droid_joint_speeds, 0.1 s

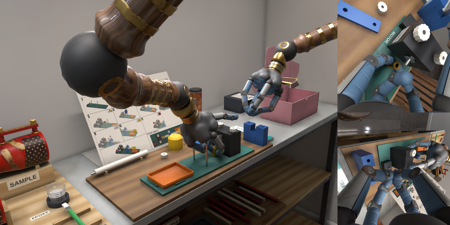R joints 80 65 -125 104 103 -44 -31, 502 -213 144, 3 71 -71, 73 46 50, 0, tips 0 -12 174, 8 -1 174, -3 7 173, -11 -3 174. L joints 49 50 -119 95 67 -42 140, 515 -28 47, -1 -57 -82, -2 -82 57, 97, tips 0 142 160, 14 0 179, 0 26 114, -19 -1 180. Torso joints 563. Base. Camera -145 686 515, 74 -59 -32, -63 -77 -5

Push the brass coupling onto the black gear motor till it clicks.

[0.00, 0.00, 0.00, 0.00, 0.00, 0.00, 0.00, 1.00, 0.000, -0.053, 0.041, 0.072, -0.001, 0.061, -0.001, 0.082, 0.061, -0.072, 0.000, 0.061, 0.07, 0.07, 0.01, 0.12, 0.02, -0.06, 0.02, 0.50, 0.000, 0.000, 0.000, 0.000, 0.000, 0.000, 0.000, 0.000, 0.000, 0.000, 0.000, 0.000, 0.000, 0.000, 0.000, 0.00]
